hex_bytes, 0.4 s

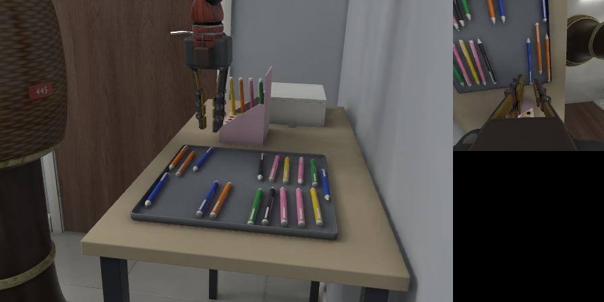R -30 259 916, 3 100 4, -97 2 25, 21. Base. Camera 347, 1 34 94, 100 -2 0

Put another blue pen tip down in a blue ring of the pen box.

8DB82E8857C48837BCD69800800800
